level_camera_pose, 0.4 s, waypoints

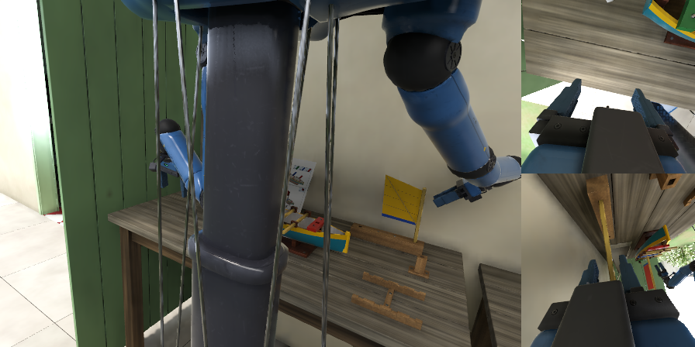R 643 316 978, -64 67 39, -52 0 -85, 40. L -283 356 1025, 2 96 27, 86 11 -50, 94. Base. Camera 529, 2 26 96, 100 -7 0
R661579495436567539448500415040 L429589506502596527586511450094 B500500500

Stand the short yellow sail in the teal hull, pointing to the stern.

R651589500437568538448500415040
